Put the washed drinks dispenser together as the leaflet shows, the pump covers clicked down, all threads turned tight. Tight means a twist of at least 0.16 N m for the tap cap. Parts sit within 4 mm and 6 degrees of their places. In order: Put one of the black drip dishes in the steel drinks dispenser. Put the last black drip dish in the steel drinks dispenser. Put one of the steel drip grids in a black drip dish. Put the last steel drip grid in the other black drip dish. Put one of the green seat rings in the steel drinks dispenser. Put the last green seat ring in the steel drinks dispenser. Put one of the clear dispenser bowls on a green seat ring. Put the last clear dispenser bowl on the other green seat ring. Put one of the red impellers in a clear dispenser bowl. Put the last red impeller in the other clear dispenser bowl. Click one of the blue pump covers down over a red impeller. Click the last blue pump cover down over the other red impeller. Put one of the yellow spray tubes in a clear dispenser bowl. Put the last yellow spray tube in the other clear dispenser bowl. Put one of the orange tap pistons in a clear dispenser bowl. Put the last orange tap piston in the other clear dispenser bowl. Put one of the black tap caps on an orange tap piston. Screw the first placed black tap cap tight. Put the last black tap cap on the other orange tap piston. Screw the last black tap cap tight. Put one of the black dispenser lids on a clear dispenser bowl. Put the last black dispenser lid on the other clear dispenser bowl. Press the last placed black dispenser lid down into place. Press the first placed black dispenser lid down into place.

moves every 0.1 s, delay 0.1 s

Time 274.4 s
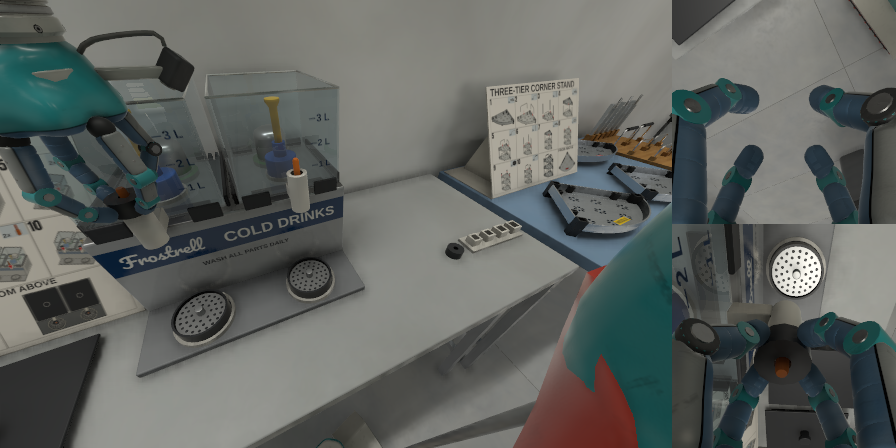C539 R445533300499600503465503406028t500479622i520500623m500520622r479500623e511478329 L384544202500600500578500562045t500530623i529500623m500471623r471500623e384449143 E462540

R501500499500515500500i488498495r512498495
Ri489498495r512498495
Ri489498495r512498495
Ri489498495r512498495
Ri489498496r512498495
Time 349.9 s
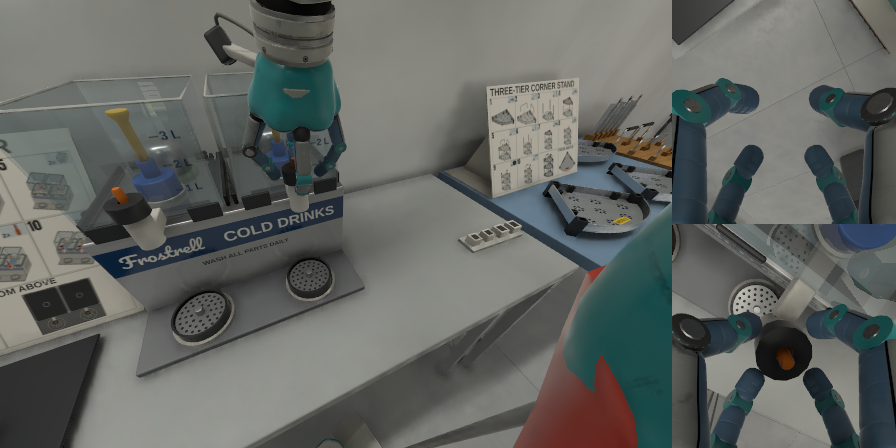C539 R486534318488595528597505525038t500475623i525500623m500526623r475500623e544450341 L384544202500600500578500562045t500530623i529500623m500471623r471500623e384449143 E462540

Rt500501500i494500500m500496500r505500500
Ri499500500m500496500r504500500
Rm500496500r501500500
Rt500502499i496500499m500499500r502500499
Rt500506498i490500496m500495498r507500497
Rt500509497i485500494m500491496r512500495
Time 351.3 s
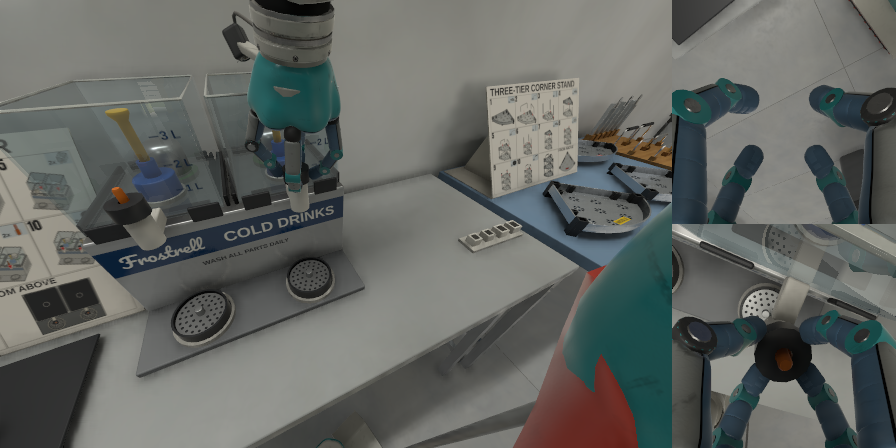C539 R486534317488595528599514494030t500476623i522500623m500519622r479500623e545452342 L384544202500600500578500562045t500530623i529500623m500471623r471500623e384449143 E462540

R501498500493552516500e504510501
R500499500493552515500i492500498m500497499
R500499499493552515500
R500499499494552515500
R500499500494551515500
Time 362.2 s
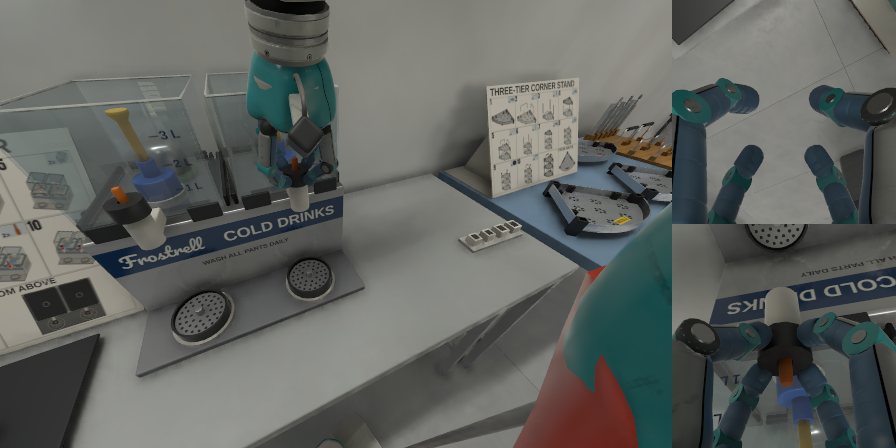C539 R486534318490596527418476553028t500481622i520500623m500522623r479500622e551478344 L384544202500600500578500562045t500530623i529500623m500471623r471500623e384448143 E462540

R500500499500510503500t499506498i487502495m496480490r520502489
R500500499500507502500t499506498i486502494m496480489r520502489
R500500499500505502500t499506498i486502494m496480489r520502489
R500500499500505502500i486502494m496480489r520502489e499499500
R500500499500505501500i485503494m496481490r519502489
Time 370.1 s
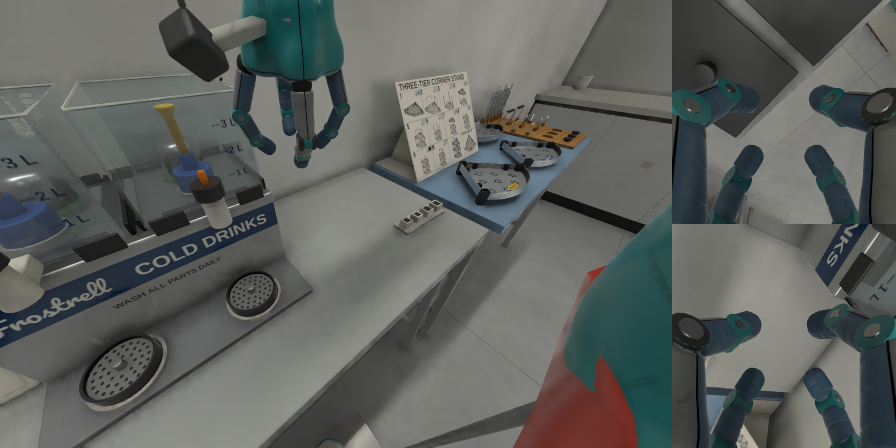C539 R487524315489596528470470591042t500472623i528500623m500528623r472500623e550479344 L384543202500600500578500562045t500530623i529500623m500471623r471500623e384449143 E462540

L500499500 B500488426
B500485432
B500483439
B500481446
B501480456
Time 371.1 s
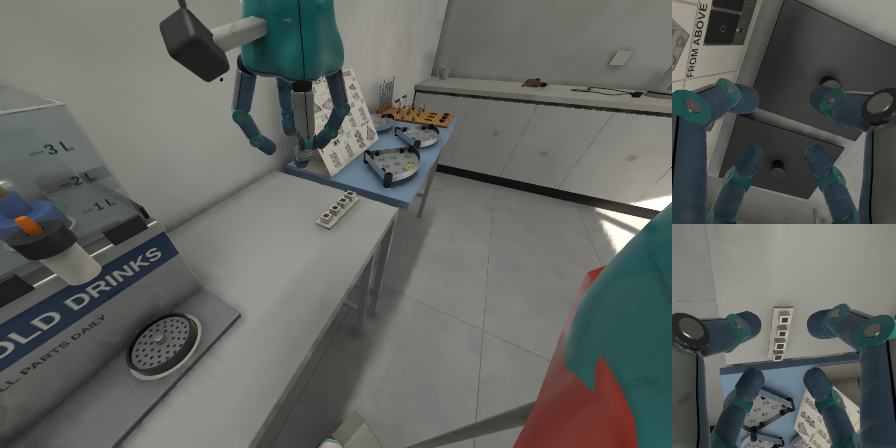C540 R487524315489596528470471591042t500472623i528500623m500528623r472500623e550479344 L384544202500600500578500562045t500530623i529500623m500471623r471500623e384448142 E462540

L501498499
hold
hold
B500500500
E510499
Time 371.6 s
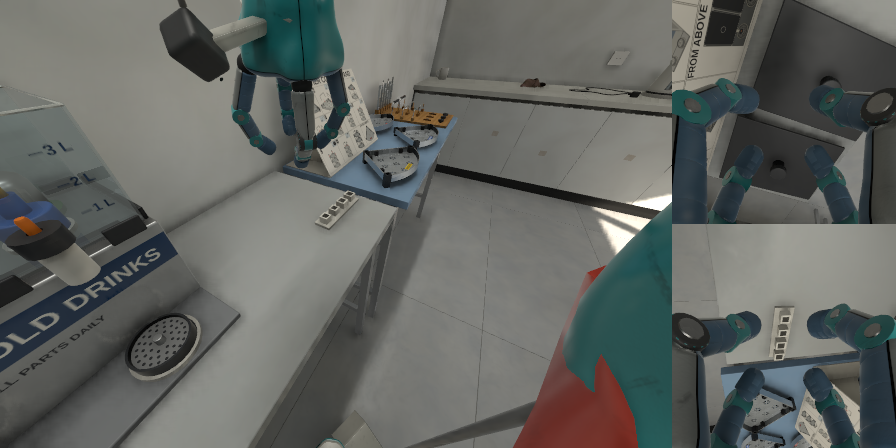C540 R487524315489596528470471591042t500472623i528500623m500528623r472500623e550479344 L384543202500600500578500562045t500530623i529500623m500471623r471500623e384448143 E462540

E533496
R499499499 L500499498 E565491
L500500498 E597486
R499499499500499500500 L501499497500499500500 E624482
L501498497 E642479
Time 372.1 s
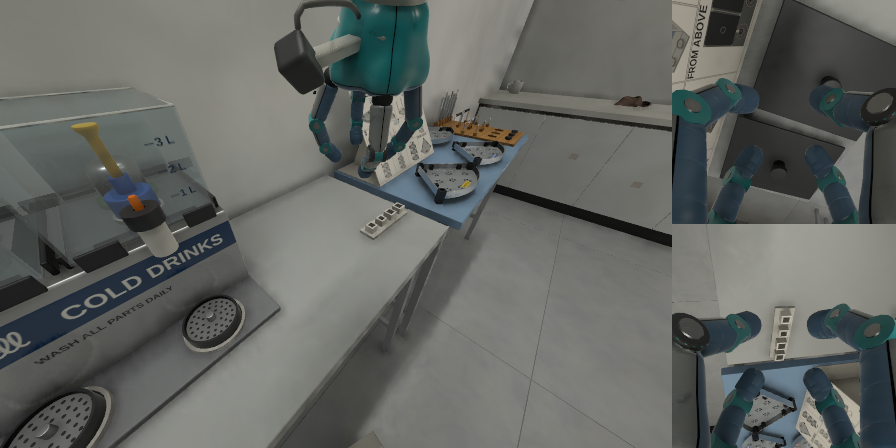C537 R511525314498596529497471596042t500472623i528500623m500528623r472500623e580479324 L381544235500600500593500538045t500530623i529500623m500471623r471500623e364449177 E478538

R501498498500500500500 L501498500500500500500 E648478
E643479
R501499500 E626482
L500499500 E598486
R500498498 E563491
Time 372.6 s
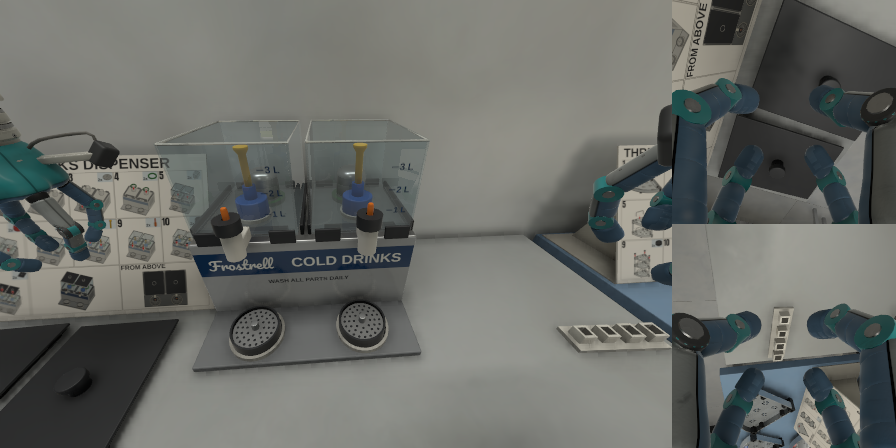C531 R565527283518596523562471573042t500472623i528500623m500528623r472500623e622482243 L416546313500600500594500465045t500530623i529500623m500471623r471500623e364451283 E521531

hold
hold
R500499499
hold
hold
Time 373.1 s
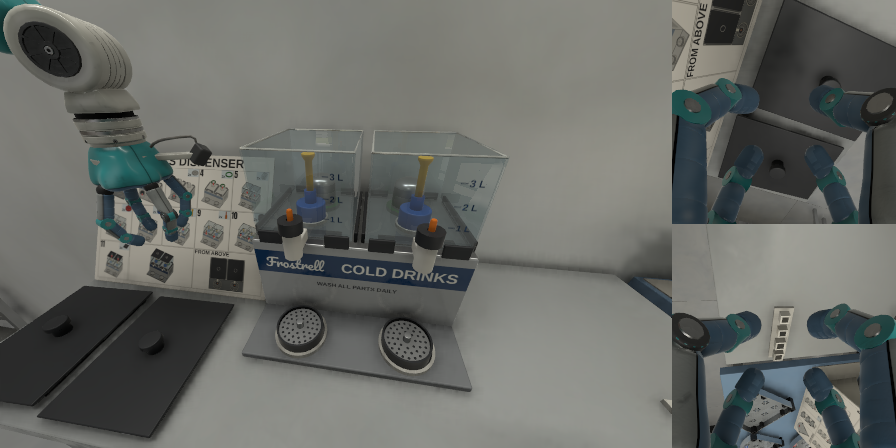C530 R573527271522596520573471562042t500472623i528500623m500528623r472500623e623482223 L430547325500600500587500450045t500530623i529500623m500471623r471500623e375452304 E530530

hold
L500507500500503500500
L499517499500506500500
L496529494500510500500
L493537488500514500500
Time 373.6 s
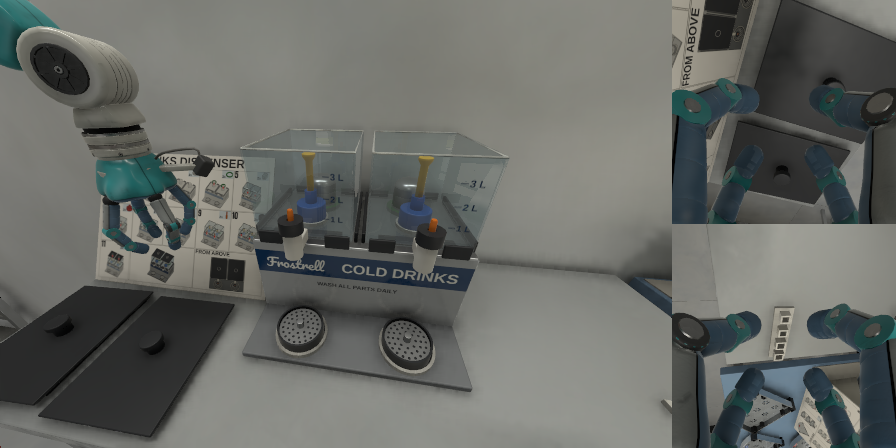C530 R573527271522596520573471562042t500472623i528500623m500528623r472500623e623482223 L430552325500600500584500445045t500530623i529500623m500471623r471500623e376453306 E530530

L490540481500516500500
L489540477501516500500
L490538478501514499500e505524510
L491536481500512499500e504525509
L494529488500507500500e504522508
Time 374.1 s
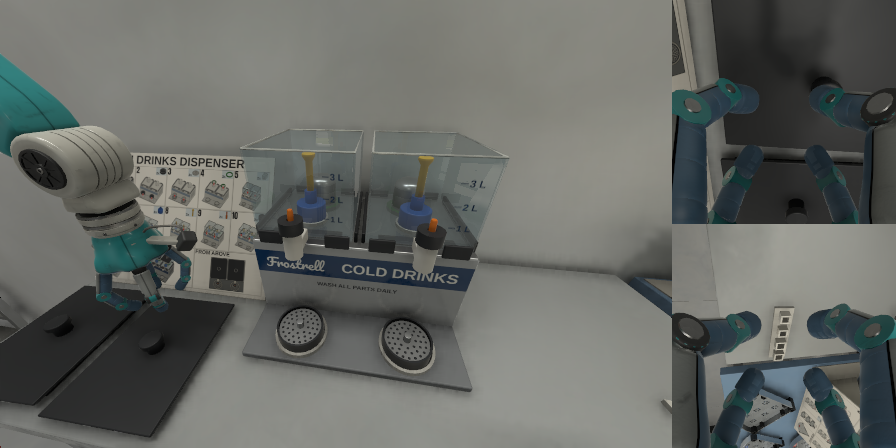C530 R573527271522596520573471562042t500472623i528500623m500528623r472500623e623482223 L425574315500600500566500425045t500530623i529500623m500471623r471500623e380461313 E530530

L498520494500503500500e505517507
L499510498e504507505
Le502502502
hold
hold
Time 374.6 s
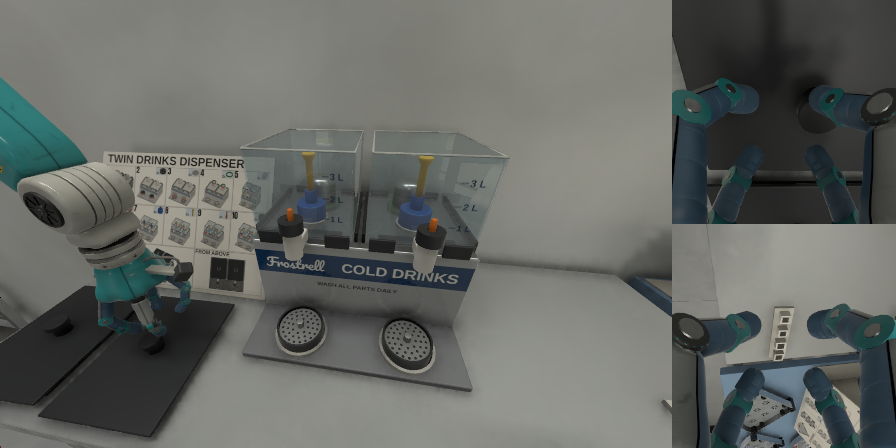C530 R573527271522596520573471562042t500472623i528500623m500528623r472500623e623482223 L424581312500600500562500422045t500530623i529500623m500471623r471500623e382468316 E530530

L499492500
L499485500
L499483495
L499487490
L500498486
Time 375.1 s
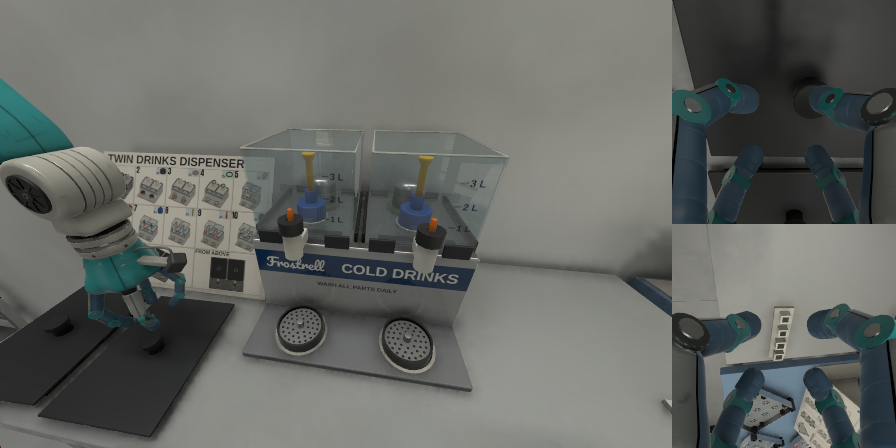C530 R573527271522596520573471562042t500472623i528500623m500528623r472500623e623482223 L423576311500600500562500422045t500530623i529500623m500471623r471500623e380465314 E530530

L501509485
L501514490
L500513496
L500508499
hold
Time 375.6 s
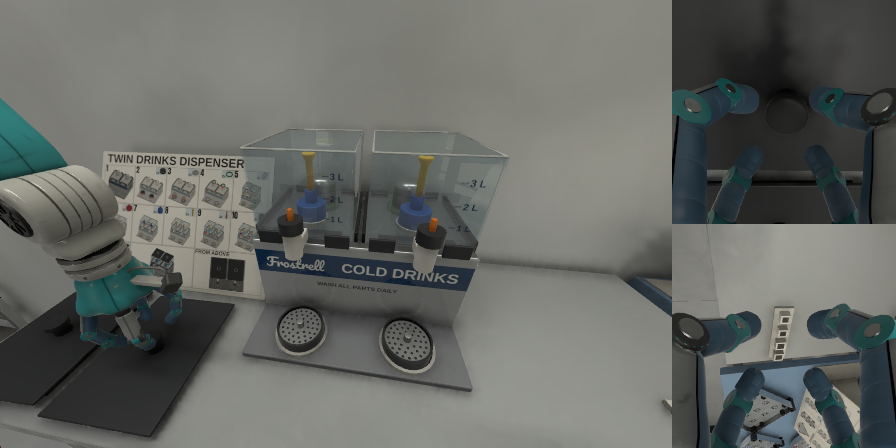C530 R573527271522596520573471562042t500472623i528500623m500528623r472500623e623482223 L424582306500600500562500422045t500530623i529500623m500471623r471500623e381470315 E530530

hold
hold
L500506500
L500514500500501500500
L500517499
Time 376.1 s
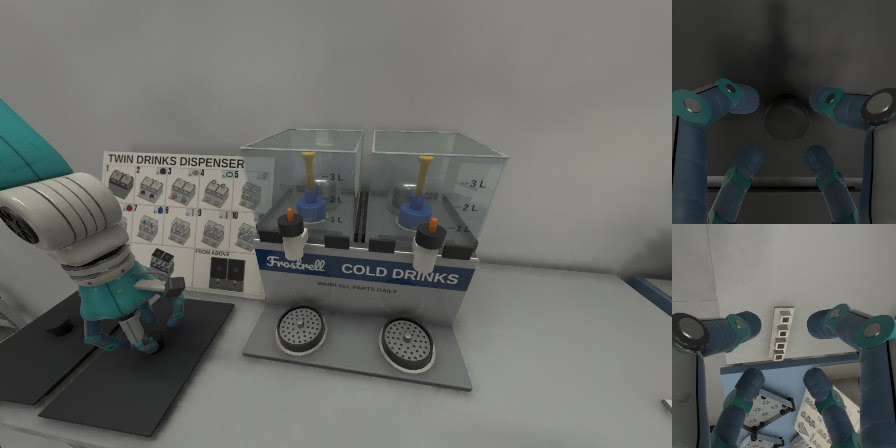C530 R573527271522596520573471562042t500472623i528500623m500528623r472500623e623482223 L424584307500600500562500421045t500530623i529500623m500471623r471500623e382471316 E530530

L500515499
L500508499
hold
hold
Lt500496500i496500500m500504500r504500500
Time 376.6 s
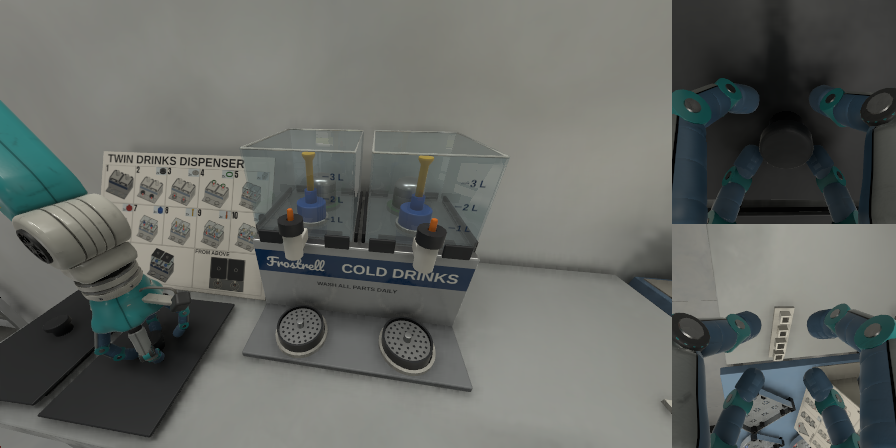C530 R573527271522596520573471562042t500472623i528500623m500528623r472500623e623482223 L424589306500600500561500421045t500530623i529500623m500471623r471500623e384476318 E530530

Lt500488500i489500500m500511500r511500500
Lt500488500i488500500m500512500r512500500
Lt500489500i488500500m500512500r506500500
Lt500495496i491500495m500510495r510500495
Lt500486490i479500486m500523485r524500485
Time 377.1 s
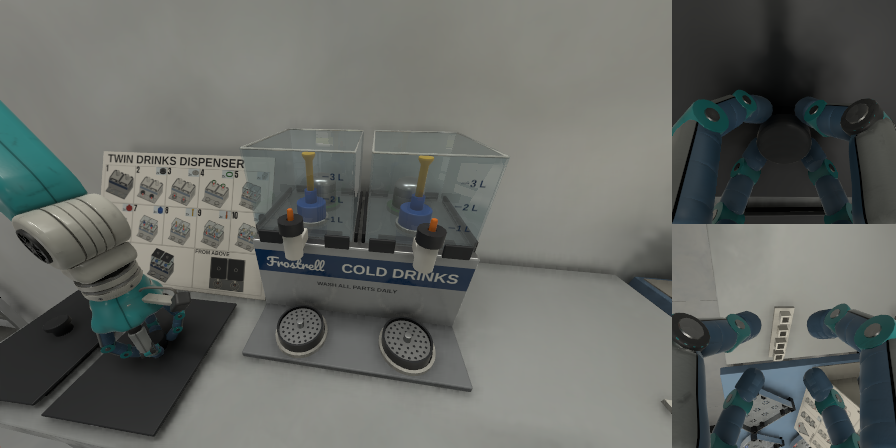C530 R573527271522596520573471562042t500472623i528500623m500528623r472500623e623482223 L424589306500600500561500421024t500518624i518500623m500480624r479500623e384476318 E530530

Lt500479485i471500478m500531476r532500477
Lt500482488i476500483m500527480r527500481
Lt500484490m500526482
Li477500485r526500483
hold
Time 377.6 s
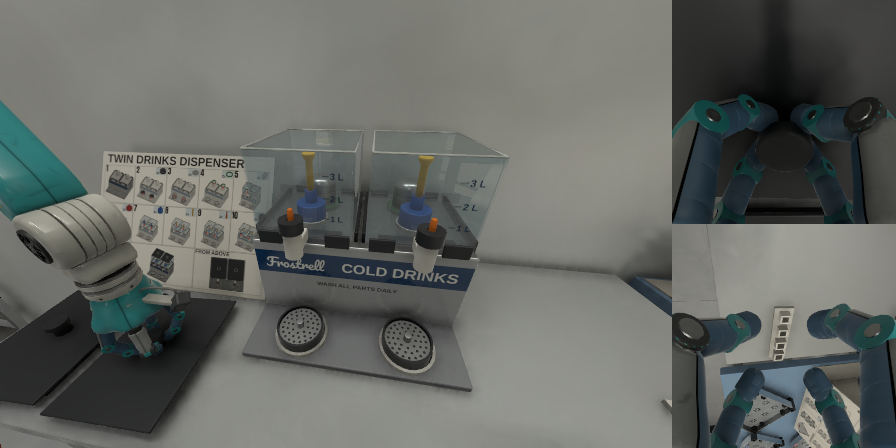C530 R573527271522596520573471562042t500472623i528500623m500528623r472500623e623482223 L424589306500600500561500421017t500515620i514500620m500484621r483500620e384476318 E530530

L500497499
L500488500
L499477500
L500463502e489470489
L501452504t500482489i476500483m499528480r528500481e486465482
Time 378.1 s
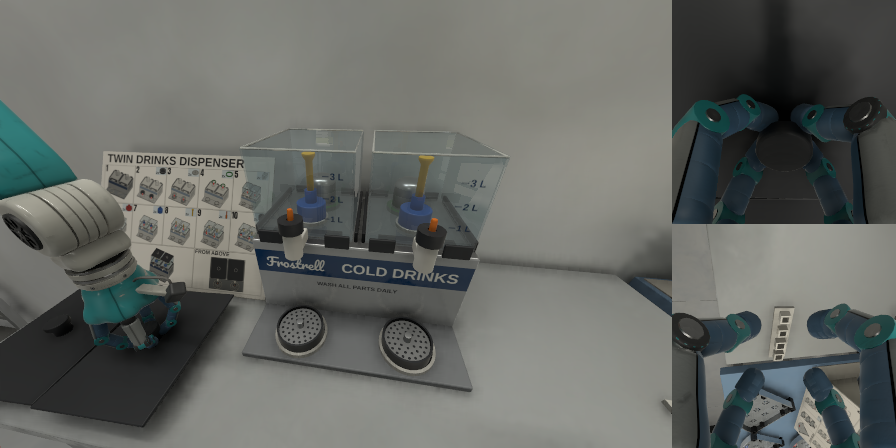C530 R573527271522596520573471562042t500472623i528500623m500528623r472500623e623482223 L424583306500600500561500421017t500515620i514500620m500484621r483500620e382473316 E530530

L502446508t500479485i472500478m499531475r531500476e482463475
L503446511501500500500t500477483i469500474m499534471r534500472
L505447514t500476481i468500472m499535468r536500469
L507448517500501499500t500476482m499535468r536500470
L509450521i468500473m499535468
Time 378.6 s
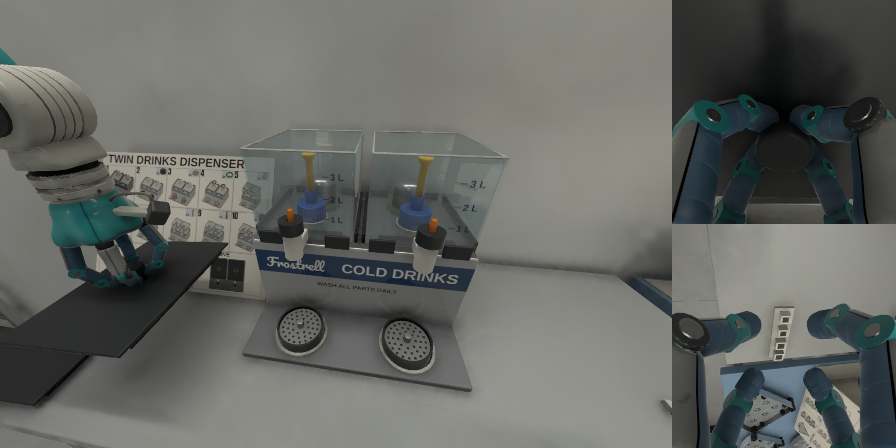C530 R573527271522596520573471562042t500472623i528500623m500528623r472500623e623482223 L426555313501600501561501421017t500514619i514500619m500484620r484500620e373455303 E530530

L509451524
L510453528501500500500
L511455530
L512456532
L513458533500500499500
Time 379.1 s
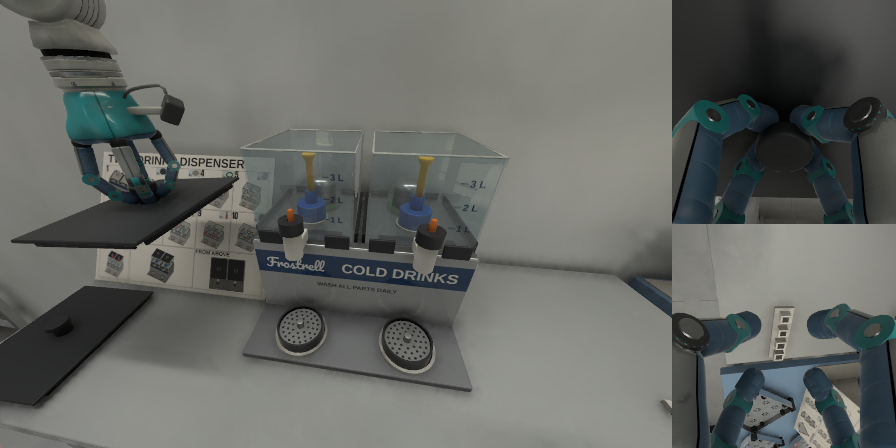C530 R573527271522596520573471562042t500472623i528500623m500528623r472500623e623482223 L431531327501600502561500421017t500514619i514500619m500484620r484500620e370451296 E530530

L515459534
L517460534501500499500
L520460532
L523461529e523490522
L528462525e527487522
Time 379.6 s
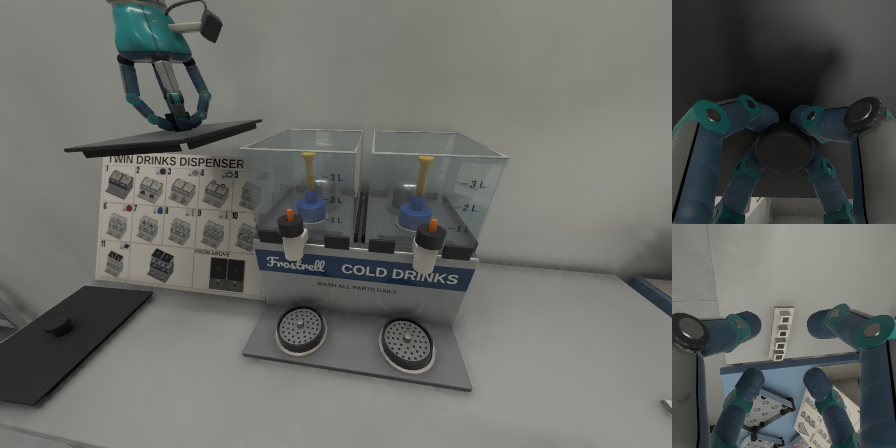C530 R573527271522596520573471562042t500472623i528500623m500528623r472500623e623482223 L441510346503600502561500421017t500514619i514500619m500484620r484500620e377448305 E530530

L533463521501500500500
L539466513501500499500
L543469506
L546475498t500477483i468501474m499536468
L548479491501501500500i468501474m499536468
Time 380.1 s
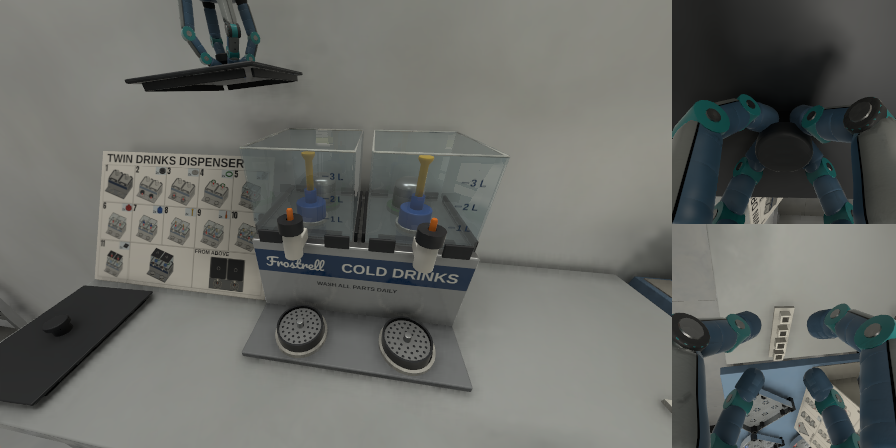C530 R573527271522596520573471562042t500472623i528500623m500528623r472500623e623482223 L461492354504600503561500421017t500514619i514500619m500484620r484500620e394441316 E530530

L549484485501501499500i468501474m499536468e535487512
L550488481501500499500i468501474m499536468e537487510
L550491480i468501474m499536468e539489509
L551493482501500499500i468501474m499536467e542492508
L552496484i468501474m499536467e544494507
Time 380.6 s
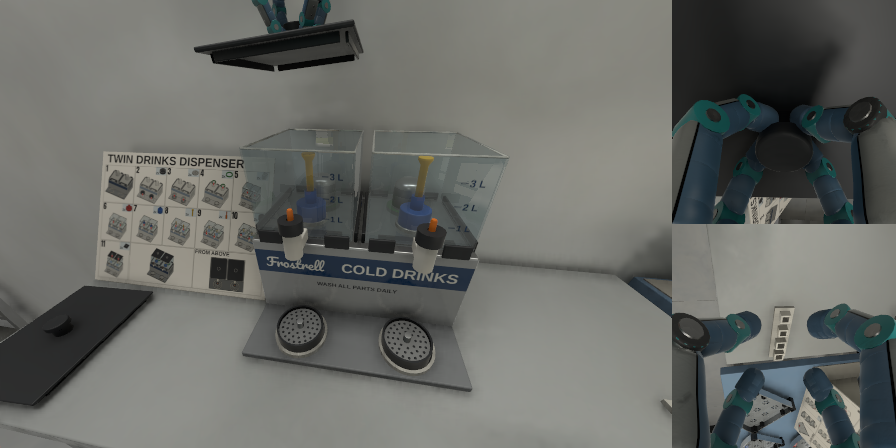C530 R573527271522596520573471562042t500472623i528500623m500528623r472500623e623482223 L488486346504600504560501420017t500514619i514500619m500484620r484500620e414435323 E530530

L552500487i468501474m499536467e547496505
L552506492i469501474m499536467
L551512497501500499500i469501474m499536467r536501469
L548519504i469501474m499536467r536501469
L544523509i469501474m499536467r536501469
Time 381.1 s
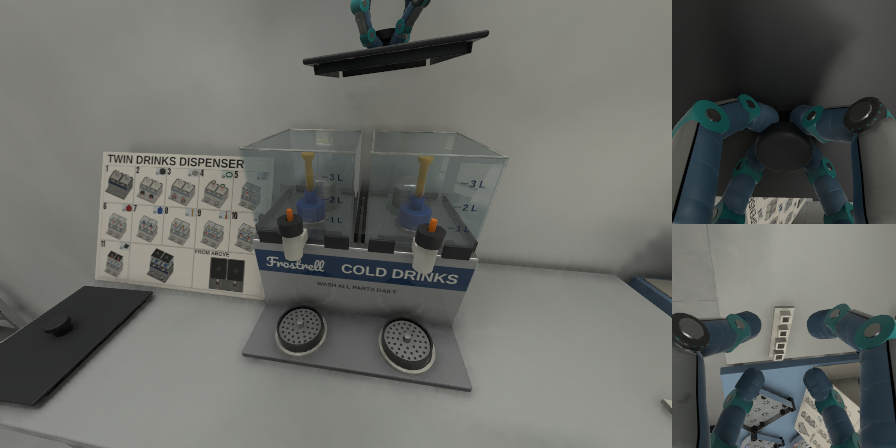C530 R573527271522596520573471562042t500472623i528500623m500528623r472500623e623482223 L516490342505600505560501420017t500514619i514500619m500484620r484500620e440434326 E530530

L539526511i469501474m498536467r536501469
L532524509i469501474m498536467r536501469
L519521505i469501474m498536467r536501469
L507517502i469501475m498536467r536501469
L501509500i469501475m498536467r536501469
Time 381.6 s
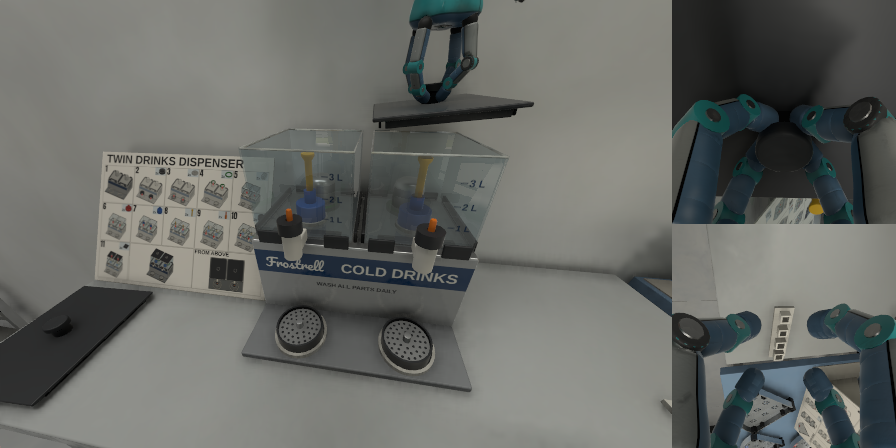C530 R573527271522596520573471562042t500472623i528500623m500528623r472500623e623482223 L533504347505600505560501420017t500514619i514500619m500484620r484500620e460444326 E530530

Li469501475m498536467r536501469
Li469501475m498536467r536501469
Li469501475m498536467r536501469
Li469501475m498536467r536501469
Li469501475m498536466r536501469
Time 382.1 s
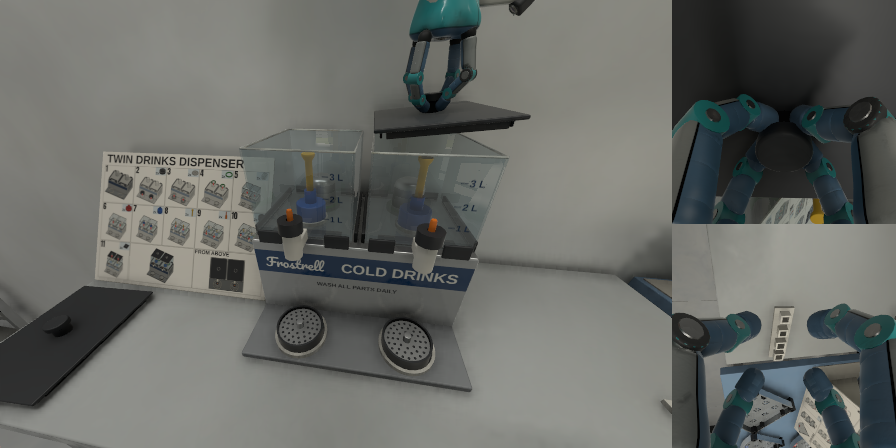C530 R573527271522596520573471562042t500472623i528500623m500528623r472500623e623482223 L533506347506600505560501420017t500514619i514500619m500484620r484500620e460445326 E530530

L499497499i469501475m498536466r536501469
Li469501475m498536466r536501469
Li469501475m498536466r536501469
Li469501475m498536466r536501469
Li469501475m498536466r536501469
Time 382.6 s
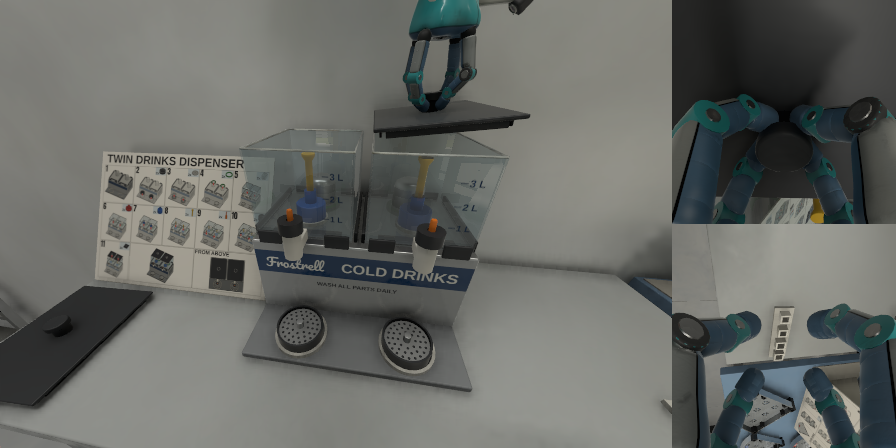C530 R573527271522596520573471562042t500472623i528500623m500528623r472500623e623482223 L533506347506600505560501420017t500514619i514500619m500484620r484500620e460445326 E530530

Li469501475m498536466r536501469
L500498499499501501500i469501475m498536466r536501469
L502500499498502502500i469501475m498536466r536501469
L503502499498502503500i469501475m498536466r536501469
L502503500498501502500i469501475m498536466r536501468
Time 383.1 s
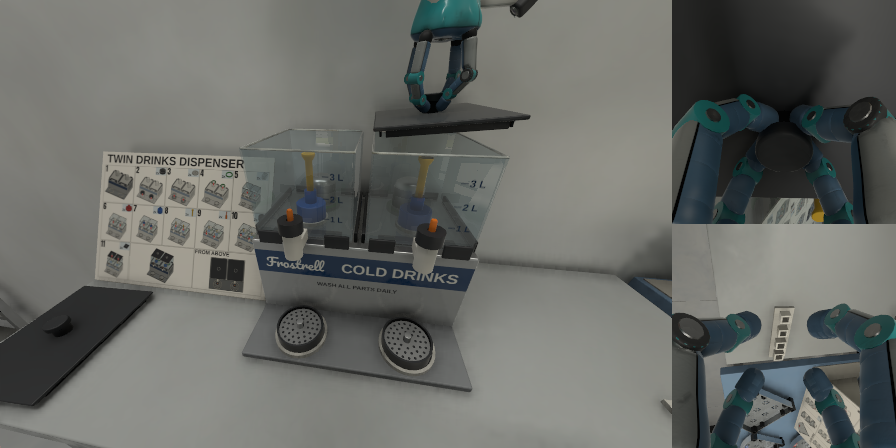C530 R573527271522596520573471562042t500472623i528500623m500528623r472500623e623482223 L534506347504600503559501419017t500514619i514500619m500484620r484500620e462446326 E530530

L500503499i469501475m498536466r536501468
L499502499i469501476m498536466r536501469
L499501498i469501476m498536466r536501469
L498500498i469501476m498536466r536501469
L497499497i469501476m498536466r536501469
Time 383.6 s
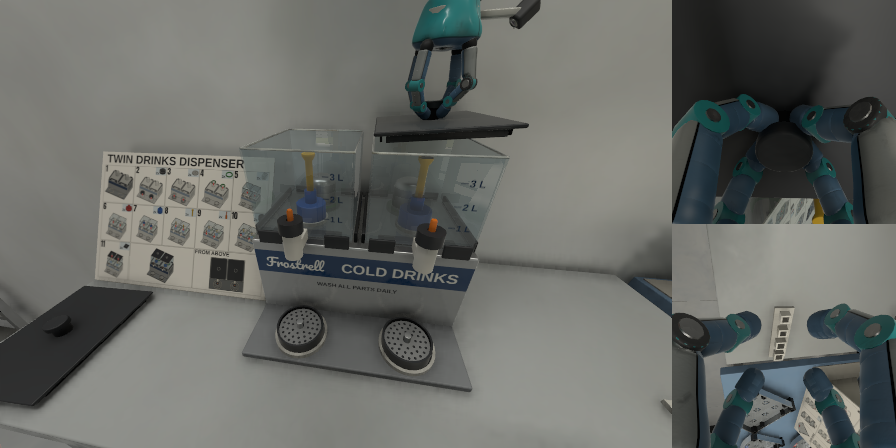C530 R573527271522596520573471562042t500472623i528500623m500528623r472500623e623482223 L534508347502600502558500419017t500514619i514500619m500484620r484500620e463448326 E530530

L496498497i469501476m498536466r536501469
L497498497i469501476m498536466r536501469
L498498497500500501500i469501476m498536466r536501469
L499500498499500502500i469501476m498536466r536501469
L500501499498500502500i469501476m498536466r536501469
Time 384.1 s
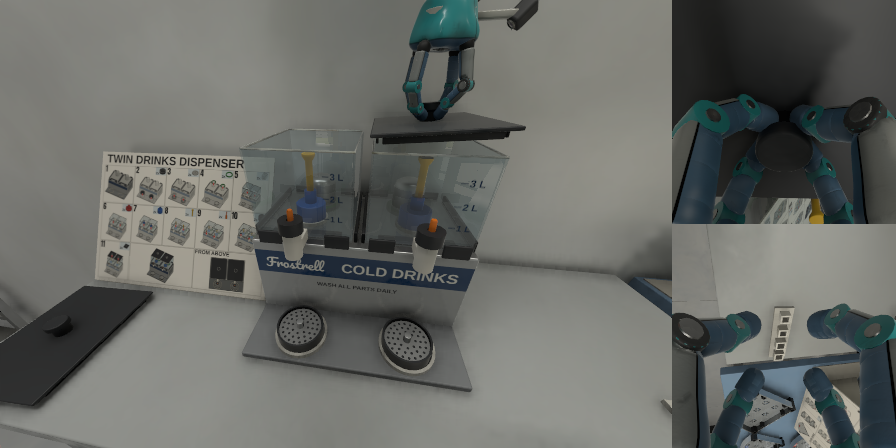C530 R573527271522596520573471562042t500472623i528500623m500528623r472500623e623482223 L533509346501600501558501419017t500514619i514500619m500484620r484500620e463448326 E530530

L501502500498500502500t499477483i469501476m498536466r536501468
L501502500498500502500t499477483i469501476m498536466r536501468
L501502499t499477483i469501476m498536465r536501468
L500502500499500501500t499477483i469501476m498536465r536501468
L500501501499500501500t499477483i469501476m498536465r536501468
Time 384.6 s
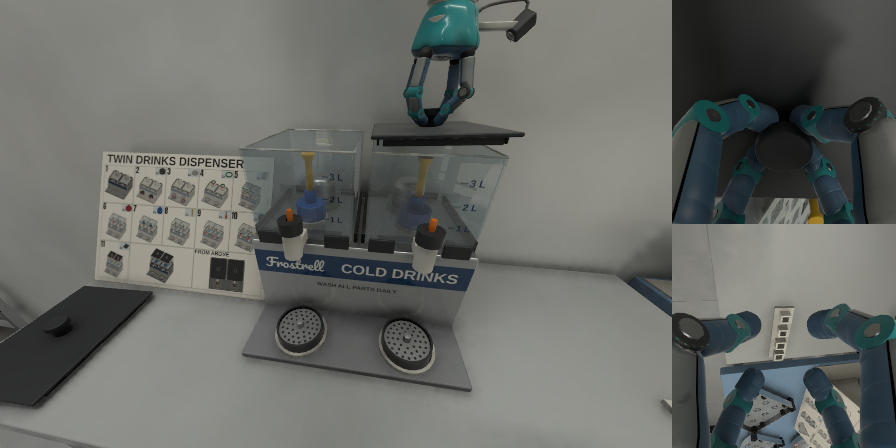C530 R573527271522596520573471562042t500472623i528500623m500528623r472500623e623482223 L533511346498600498558500419017t500514619i514500619m500484620r484500620e465450326 E530530

L501502500499500502500t499477483i469501476m498536466r536501468
L501501499t499477483i469501476m498536465r536501468
L500500499499500501500t499477483i470501476m498536465r536501468
Lt499477483i470502476m498536465r536501468
Li470502477m498536466r536501468
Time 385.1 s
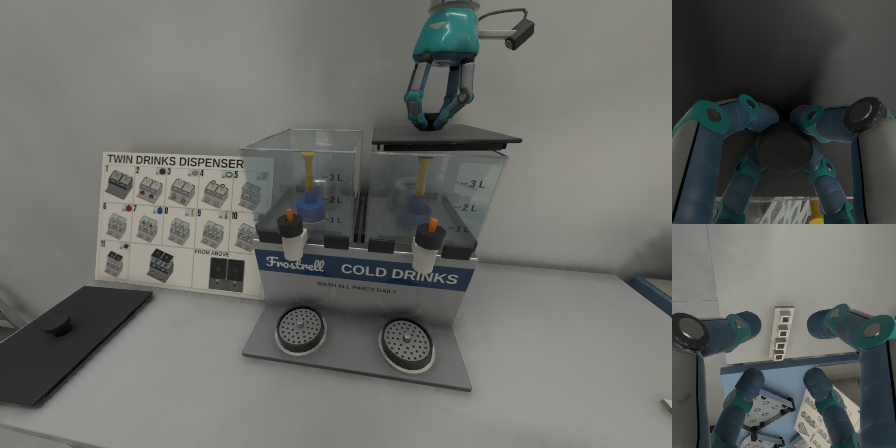C530 R573527271522596520573471562042t500472623i528500623m500528623r472500623e623482223 L534512347496600496558500419017t500514619i514500619m500484620r484500620e467451325 E530530

Lt499477483i470502477m498536466r536501468
Lt499477483i470502477m498536466r536501468
Lt499477483i470502477m498536466r536501468
L498498499t499477483i470502477m498536466r536501468
L498498498499501501500t499477483i470502477m498536465r536501467
L498498497t499477483i470502477m498536465r536501467
L499499497498501502500t499477483i470502477m498536465r536501467
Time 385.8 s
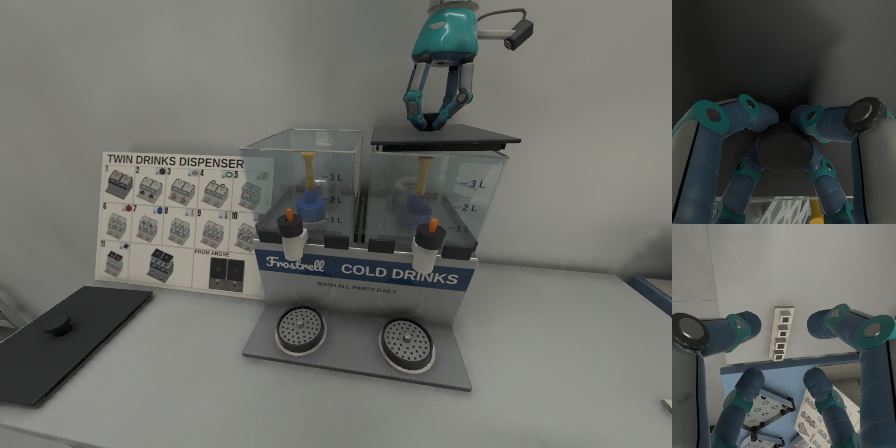C530 R573527271522596520573471562042t500472623i528500623m500528623r472500623e623482223 L533512347496600496558499419017t500514619i514500619m500484620r484500620e467451325 E530530

Lt499477483i470502477m498536465r536501467
Lt499477483i470502477m498536465r536501467
Lt499477483i470502478m498536466r537501467
Lt499477483i470502478m497536466r537501467
Lt499477483i470502478m497536466r537501467
L498499498t499477483i470502478m497536466r537501467
L498499497499500501500t499477483i470502478m497536466r537502467
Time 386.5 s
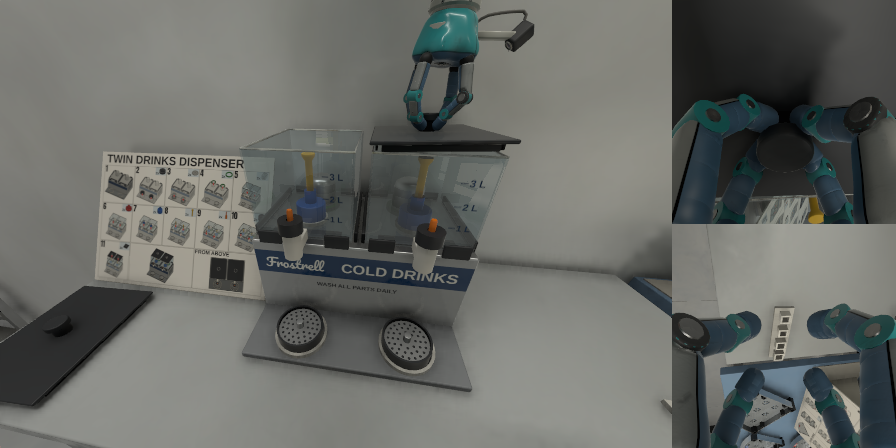C530 R573527271522596520573471562042t500472623i528500623m500528623r472500623e623482223 L533512346494600495557499418016t500514619i514500619m500484620r484500620e468452325 E530530

L498499497498500502500t499477483i470502478m497536466r537502467
L499499497497500502500t499477483i470502478m497536466r537502467
L499499497498500501500t499477483i470502478m497536466r537502466
Lt499477483i470502478m497536466r537502466
L499499497t499477483i470502478m497536466r537502466
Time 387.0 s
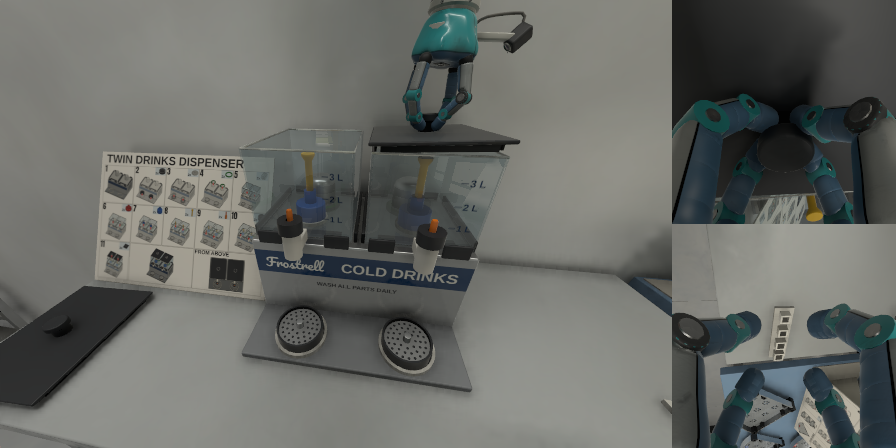C530 R573527271522596520573471562042t500472623i528500623m500528623r472500623e623482223 L533513346493600493558498418017t500514619i514500619m500484620r484500620e468452325 E530530

Lt499477483i470502478m497536466r537502466
Lt499477483i470502478m497536466r537502466
L499496497t499477483i470502478m497536466r537502466
L499492497t499477483i470502478m497536465r537502465
L499489497t499477483i471502478m497536465r537502465
L499489499i471502479m497535466r537502466
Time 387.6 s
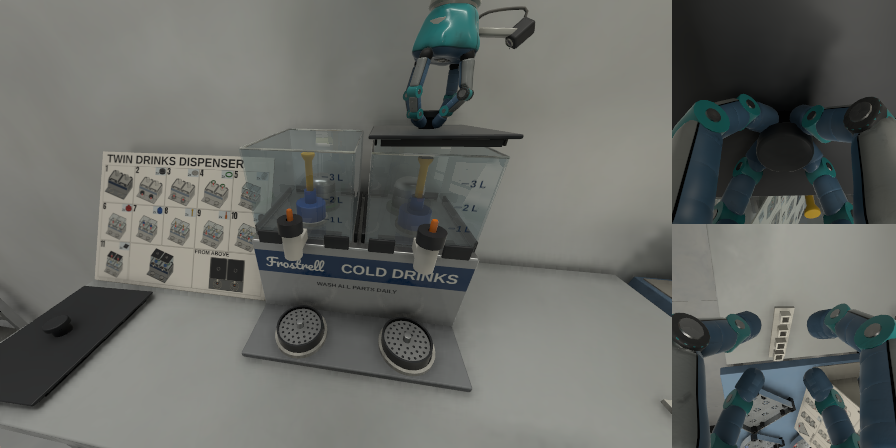C530 R573527271522596520573471562042t500472623i528500623m500528623r472500623e623482223 L532511345493599493557498418017t500515619i514500619m500484620r484500620e468452325 E530530

L500489500t499477483i471502478m497535465r537502466
L500489499t499477483i471502478m497535465r537502466
Lt499477483i471502478m497535466r537502466
Lt499477483i471502478m497535466r537502466
Lt499477483i471502478m497535466r537502466
